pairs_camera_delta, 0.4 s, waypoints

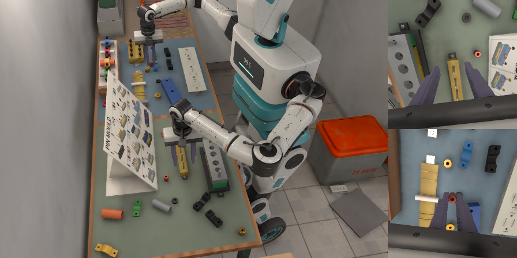R -208 -325 1686, -1 68 73, 99 -11 11, 17. L -36 116 1279, 1 68 73, -99 13 -11, 55. Base. Camera 1110, 0 -69 -73

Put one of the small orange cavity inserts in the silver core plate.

R: position x=+49 y=+56 z=-70 rotation rx=-0.4 ry=+0.3 rz=-0.3 grip=-16 | L: position x=-66 y=+38 z=+12 rotation rx=-0.2 ry=-0.4 rz=+0.4 grip=-27 | base forward=+0 left=+0 turn_left=+0.0
